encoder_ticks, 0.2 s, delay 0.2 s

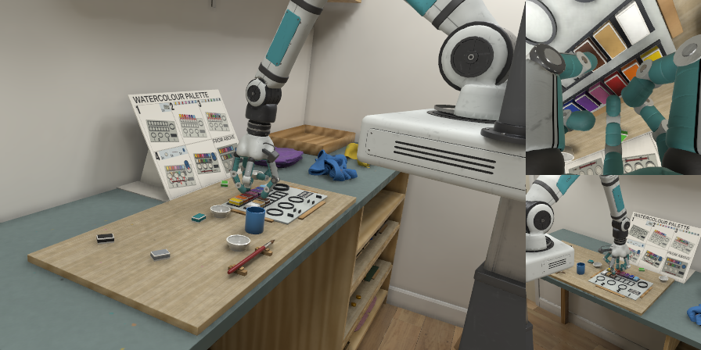R joints -3 44 111 2 22 -12, 555 27 53, 6 1 -100, 97 22 6, 35, tips 0 -41 147, 26 -8 108, 10 14 146, -10 14 147, -26 -8 109. Torso joints 778. Base. Camera -186 875 406, 62 -74 -27, -75 -65 9
2018,2544,3313,2070,2297,1914,35,0,-41,147,26,-8,108,10,14,146,-10,14,147,-26,-8,109,778,0,0,2048

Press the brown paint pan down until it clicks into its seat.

2018,2563,3308,2071,2277,1913,35,0,-42,146,25,-8,108,11,15,146,-10,14,147,-26,-8,108,778,0,0,2048
